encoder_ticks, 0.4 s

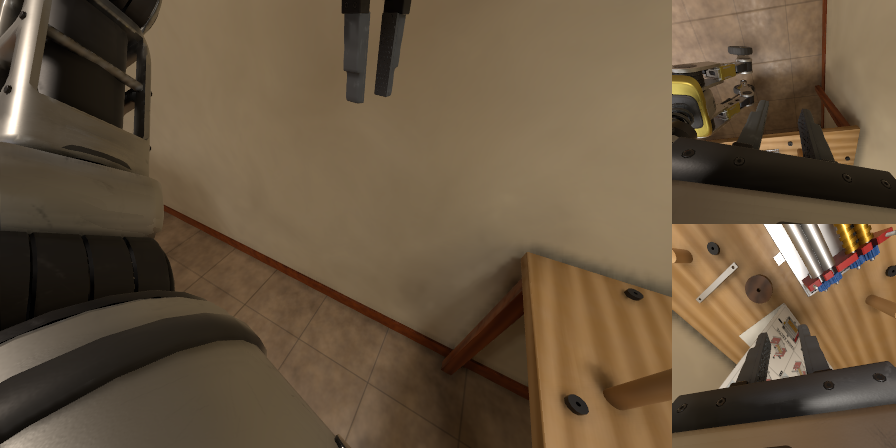R joints 143 87 -122 98 -84 111 24, 347 -484 1111, 0 0 -100, 21 98 0, 34. L joints 138 46 -98 97 -53 111 136, 360 215 1266, 0 0 -100, 98 -17 0, 37. Torso joints 442. Base. Head 40 42. Camera 105 53 1322, 57 48 -67, 64 -77 0
3677,3036,662,3166,1090,3306,2320,34,3621,2575,929,3157,1450,3317,3595,37,442,0,0,2048,2501,2526

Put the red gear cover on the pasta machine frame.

3678,3037,662,3167,1089,3307,2320,34,3622,2576,929,3158,1450,3316,3595,37,442,-112,0,2049,2500,2526
